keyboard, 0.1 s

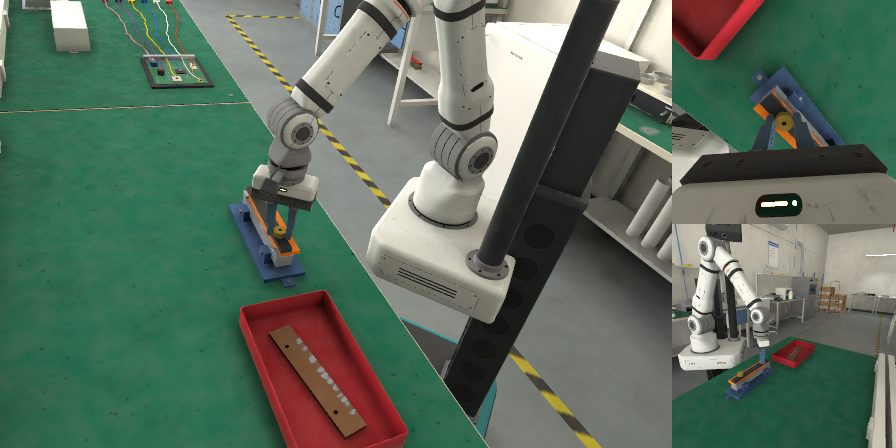R -14 610 796, 0 100 0, -98 0 19, 25. Base. Camera 689, 9 59 81, 99 -15 0

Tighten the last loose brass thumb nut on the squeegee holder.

> e11 x25
